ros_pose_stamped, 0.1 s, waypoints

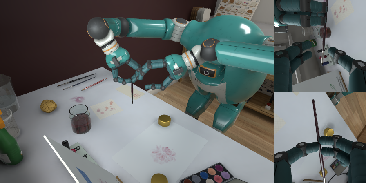R 539 -107 164, -36 34 -87, -63 60 50, 0, tips 0 -10 129, 12 6 131, -12 8 131. L 550 -26 206, 63 -59 -50, -36 34 -87, 32, tips 0 25 146, 12 -24 147, -12 -24 147. Base. Camera 966 380 536, -57 -62 -54, -74 67 1
right_pose: {position: {x: 0.5393, y: -0.1072, z: 0.1642}, orientation: {x: 0.379, y: -0.889, z: -0.235, w: 0.105}}
right_gripper: {position: 0.0004}
right_thumb: {thumb_x: 0.0000, thumb_y: -0.0103, thumb_z: 0.1295}
right_index: {index_x: 0.0115, index_y: 0.0062, index_z: 0.1308}
right_middle: {middle_x: -0.0115, middle_y: 0.0082, middle_z: 0.1307}
left_pose: {position: {x: 0.5500, y: -0.0262, z: 0.2064}, orientation: {x: -0.343, y: 0.795, z: -0.459, w: 0.198}}
left_gripper: {position: 0.0321}
left_thumb: {thumb_x: 0.0000, thumb_y: 0.0254, thumb_z: 0.1457}
left_index: {index_x: 0.0115, index_y: -0.0238, index_z: 0.1468}
left_middle: {middle_x: -0.0115, middle_y: -0.0238, middle_z: 0.1468}
base: {forward: 0.0000, left: 0.0000, turn_left: 0.000}

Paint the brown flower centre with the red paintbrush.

right_pose: {position: {x: 0.5392, y: -0.1074, z: 0.1642}, orientation: {x: 0.380, y: -0.889, z: -0.234, w: 0.105}}
right_gripper: {position: 0.0000}
right_thumb: {thumb_x: 0.0000, thumb_y: -0.0074, thumb_z: 0.1276}
right_index: {index_x: 0.0115, index_y: 0.0044, index_z: 0.1305}
right_middle: {middle_x: -0.0115, middle_y: 0.0061, middle_z: 0.1299}
left_pose: {position: {x: 0.5689, y: -0.0438, z: 0.1911}, orientation: {x: -0.341, y: 0.796, z: -0.459, w: 0.198}}
left_gripper: {position: 0.0320}
left_thumb: {thumb_x: 0.0000, thumb_y: 0.0249, thumb_z: 0.1461}
left_index: {index_x: 0.0115, index_y: -0.0242, index_z: 0.1469}
left_middle: {middle_x: -0.0115, middle_y: -0.0242, middle_z: 0.1469}
base: {forward: 0.0001, left: -0.0002, turn_left: 0.000}
